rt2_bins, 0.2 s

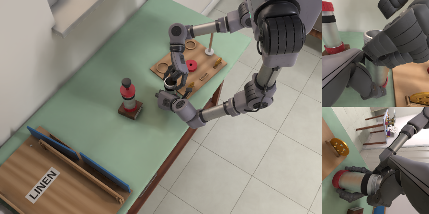R 326 -4 125, 54 45 -71, -64 77 1, 54, tips 11 11 124, 24 82 125, 5 79 125, -12 43 56, -28 40 51. L 329 -3 21, -21 -58 -79, -94 35 0, 53, tips 17 -11 125, 23 -78 125, 5 -80 124, -12 -43 56, -28 -40 51. Base. Camera 376 876 1419, 0 -51 -86, -100 1 -1

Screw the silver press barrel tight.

0 128 128 128 128 128 128 79 130 125 128 128 130 128 128 131 128 128 127 131 128 128 131 128 128 128 128 128 128 153 128 128 128 128 128 128 128 128 128 128 128 128 128 128 128 128 128 128
